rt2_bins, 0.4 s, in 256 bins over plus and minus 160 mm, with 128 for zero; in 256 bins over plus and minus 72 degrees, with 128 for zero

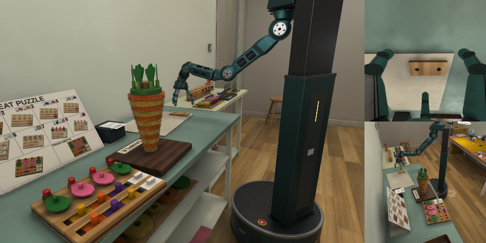R 541 359 840, -8 10 -99, -99 -15 6, 147, tips 0 -81 153, 72 42 152, -70 41 152. Base. Camera -792 1048 1185, 84 -44 -30, -47 -88 -3

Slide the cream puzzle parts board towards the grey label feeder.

0 69 108 161 124 125 126 3 128 128 128 127 128 128 128 128 128 128 128 128
